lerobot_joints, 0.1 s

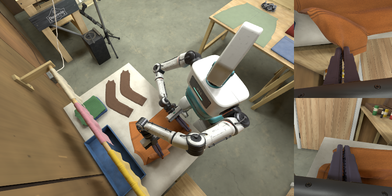R joints 39 32 -75 114 -71 37 -66, 242 139 64, -30 93 -22, 95 31 -1, 3. L joints 107 6 -122 69 100 -111 -20, 496 220 132, -15 69 -71, -96 -28 -6, 5. Torso joints 283. Base. Camera 571 272 1152, -13 -40 -91, -92 39 -4
{"right_j1.pos": 38.7, "right_j2.pos": 31.5, "right_j3.pos": -74.5, "right_j4.pos": 113.7, "right_j5.pos": -70.7, "right_j6.pos": 36.7, "right_j7.pos": -66.1, "right_grip.pos": 3, "left_j1.pos": 107.4, "left_j2.pos": 6.1, "left_j3.pos": -122.4, "left_j4.pos": 68.9, "left_j5.pos": 100.2, "left_j6.pos": -111.1, "left_j7.pos": -19.8, "left_grip.pos": 4, "t1.pos": 282.7, "forward.pos": 0.0, "left.pos": 0.0, "turn_left.pos": 0.0}

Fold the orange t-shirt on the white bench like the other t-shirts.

{"right_j1.pos": 43.2, "right_j2.pos": 30.8, "right_j3.pos": -78.0, "right_j4.pos": 115.1, "right_j5.pos": -76.5, "right_j6.pos": 35.2, "right_j7.pos": -58.0, "right_grip.pos": 1, "left_j1.pos": 108.2, "left_j2.pos": 9.7, "left_j3.pos": -121.6, "left_j4.pos": 71.9, "left_j5.pos": 100.6, "left_j6.pos": -109.4, "left_j7.pos": -17.4, "left_grip.pos": 5, "t1.pos": 282.8, "forward.pos": 0.1, "left.pos": 0.0, "turn_left.pos": 0.0}
